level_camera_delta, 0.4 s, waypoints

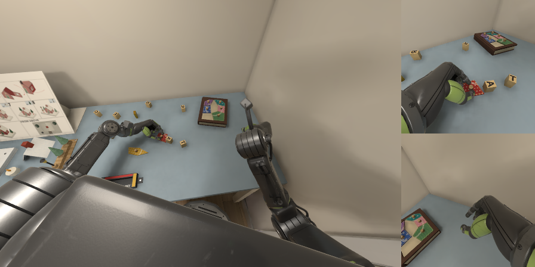R 193 446 325, -17 79 59, 97 1 26, 12, tips 15 28 124, 15 66 126, 6 44 75, -10 40 66, -21 40 59. L -205 590 385, 61 77 -17, -27 0 -96, 7, tips 15 -31 124, 15 -63 126, 7 -43 74, -10 -41 66, -22 -39 60. Base. Camera 609, 0 83 56, 100 0 0

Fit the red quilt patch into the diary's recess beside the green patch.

R500500500500500500499t500500500i500500500m500500500r500500500l500500500 L500502500500500500493t500497500i501508500m500500499r500500499l500500500 B500500500
